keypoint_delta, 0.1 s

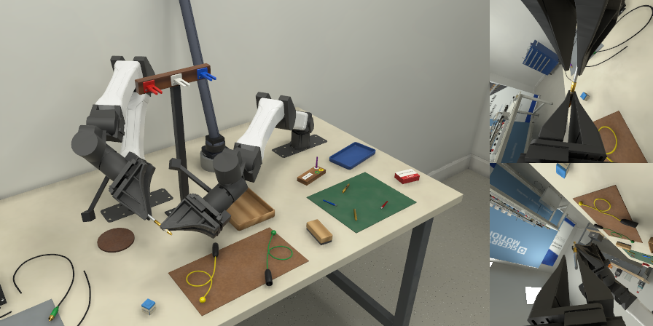R -227 653 871, 78 39 -49, 17 62 76, 20. L -181 672 860, -66 33 -67, -11 85 52, 6. Camera 824, -1 51 86, 100 1 0

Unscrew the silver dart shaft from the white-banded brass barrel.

R498502499494514501507487502 L500500500501494497499504503
